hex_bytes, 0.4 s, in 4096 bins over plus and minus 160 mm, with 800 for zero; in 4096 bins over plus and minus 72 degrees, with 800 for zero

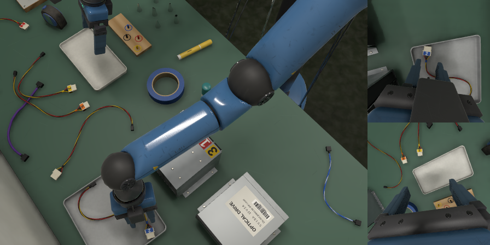R -262 754 570, -22 96 -18, -43 7 90, 94. L -120 853 98, 7 95 -29, -97 0 -25, 38. Base. Camera 903, -2 92 38, 100 2 0

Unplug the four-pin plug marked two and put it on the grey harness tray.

80080080080080080000082D7F241B80090E80121D800800800
